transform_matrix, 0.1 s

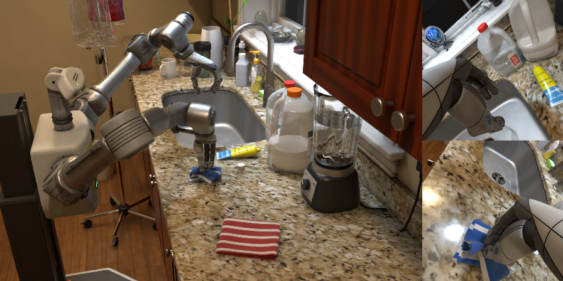R 491 -147 953, -6 -15 -99, 34 93 -16, 0, tips 17 39 135, 24 53 132, 6 52 129, -11 57 130. L 563 102 1132, 2 0 -100, -100 6 -2, 40, tips 14 -23 134, 25 -79 135, 6 -79 135, -11 -79 131. Camera 236 -1498 1730, 19 88 -44, 97 -22 -3
right matrix: -0.940 0.337 -0.056 0.491 0.342 0.928 -0.147 -0.147 0.003 -0.157 -0.988 0.953; gripper: 0.000; thumb: 0.017 0.039 0.135; index: 0.024 0.053 0.132; middle: 0.006 0.052 0.129; ring: -0.011 0.057 0.130
left matrix: -0.059 -0.998 0.017 0.563 -0.998 0.059 -0.003 0.102 0.002 -0.017 -1.000 1.132; gripper: 0.040; thumb: 0.014 -0.023 0.134; index: 0.025 -0.079 0.135; middle: 0.006 -0.079 0.135; ring: -0.011 -0.079 0.131

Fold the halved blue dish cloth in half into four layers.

right matrix: -0.940 0.340 -0.032 0.493 0.342 0.936 -0.083 -0.143 0.001 -0.089 -0.996 0.944; thumb: 0.017 0.042 0.134; index: 0.023 0.052 0.131; middle: 0.006 0.052 0.130; ring: -0.011 0.056 0.130
left matrix: -0.059 -0.998 0.017 0.563 -0.998 0.059 -0.002 0.102 0.001 -0.018 -1.000 1.133; gripper: 0.041; thumb: 0.014 -0.022 0.133; index: 0.024 -0.080 0.135; middle: 0.007 -0.079 0.135; ring: -0.011 -0.079 0.132
